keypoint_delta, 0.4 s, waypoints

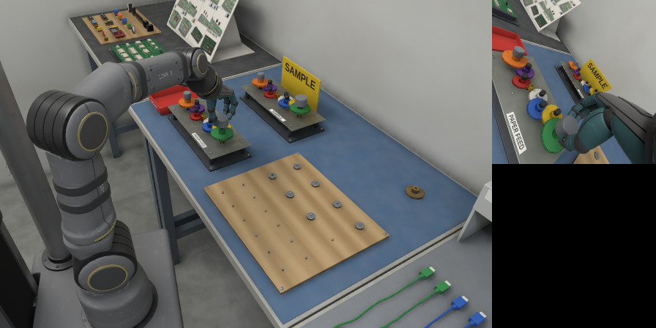R -53 559 852, 0 100 0, 63 0 78, 28, tips 13 20 104, 20 60 105, 5 60 105. Base. Camera 669, 1 64 77, 100 -1 0

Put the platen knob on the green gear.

R500502498510500512492500489t501507499i500497499m500496499 B500500500
